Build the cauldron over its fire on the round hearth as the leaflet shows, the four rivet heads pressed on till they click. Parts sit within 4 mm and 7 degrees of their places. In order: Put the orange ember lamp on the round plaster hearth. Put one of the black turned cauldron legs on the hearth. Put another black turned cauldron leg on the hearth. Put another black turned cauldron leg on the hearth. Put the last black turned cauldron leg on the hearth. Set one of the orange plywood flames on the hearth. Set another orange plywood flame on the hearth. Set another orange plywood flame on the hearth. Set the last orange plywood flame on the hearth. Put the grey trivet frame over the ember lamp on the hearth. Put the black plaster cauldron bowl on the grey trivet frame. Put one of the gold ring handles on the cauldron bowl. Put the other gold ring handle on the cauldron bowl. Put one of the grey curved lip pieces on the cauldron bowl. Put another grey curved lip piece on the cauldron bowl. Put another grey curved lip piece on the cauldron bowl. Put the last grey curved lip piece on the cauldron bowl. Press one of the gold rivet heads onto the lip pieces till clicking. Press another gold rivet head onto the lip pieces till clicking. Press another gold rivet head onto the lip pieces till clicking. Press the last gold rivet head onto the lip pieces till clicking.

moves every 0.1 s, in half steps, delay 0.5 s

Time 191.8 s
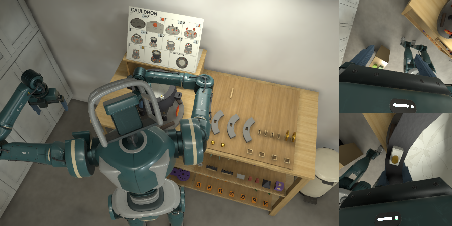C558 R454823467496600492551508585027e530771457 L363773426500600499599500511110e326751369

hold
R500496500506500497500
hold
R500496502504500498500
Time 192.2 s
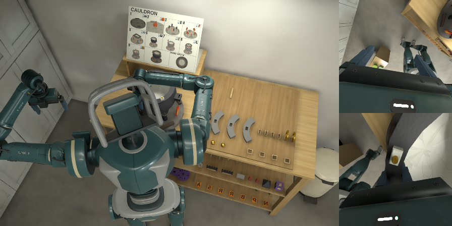C558 R454825467497600492552508585027e530772457 L363773426500600499599500511110e326751369

hold
hold
hold
R500494500
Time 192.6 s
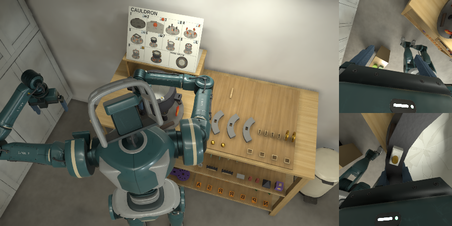C558 R454825466497600493552507585027e530772457 L363773426500600499599500511110e326751369

hold
hold
hold
R500500500500500500522
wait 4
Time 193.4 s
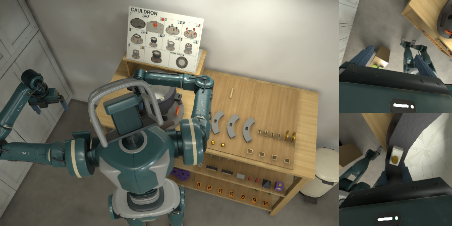C558 R454825466497600493552508585027e530772457 L363773426500600499599500511110e326751369

hold
R502492502
R502478504
R500448502498500500500
